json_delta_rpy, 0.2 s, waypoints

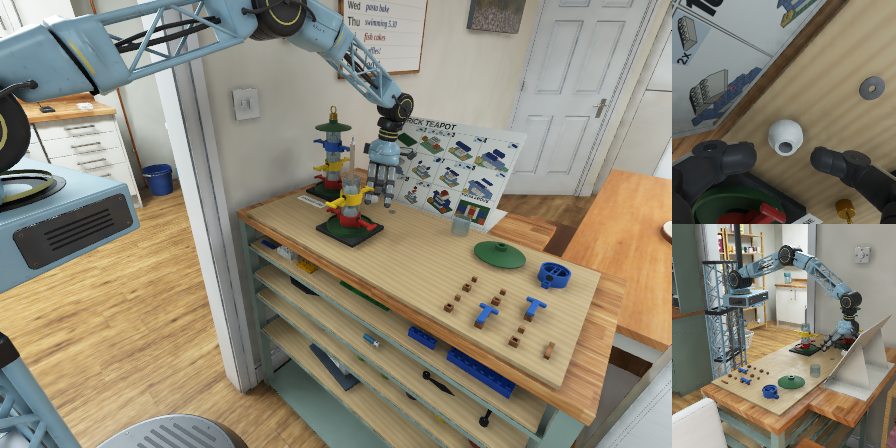R 867 -286 51, -6 14 -99, -92 -38 0, 47, tips 0 -36 158, 30 125 157, 0 34 160, -30 125 157. Camera -103 -609 471, 79 38 -48, 44 -90 1

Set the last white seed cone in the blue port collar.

{"arm": {"position": {"x": -2.4, "y": 5.6, "z": -18.9}, "thumb": {"thumb_x": 0.0, "thumb_y": -0.2, "thumb_z": 0.1}, "index": {"index_x": 0.0, "index_y": 0.1, "index_z": 0.0}, "middle": {"middle_x": 0.0, "middle_y": 0.6, "middle_z": 0.1}, "ring": {"ring_x": 0.0, "ring_y": -0.2, "ring_z": 0.5}}}
